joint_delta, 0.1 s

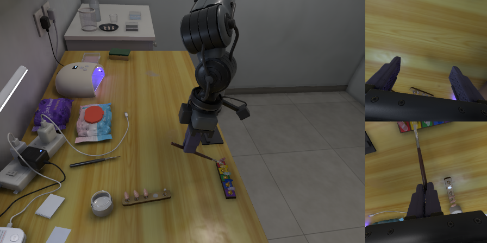R joints 67 47 -101 111 -63 -33 150, 398 -217 111, 17 -1 -99, 4 100 0, 7. L joints -1 3 -14 107 3 -98 12, 434 167 116, 12 0 -99, 0 100 0, 94. Torso joints 498. Base. Camera 512 207 540, -16 -76 -63, -99 16 7

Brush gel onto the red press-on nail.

R494503498507504492501499 B500500500
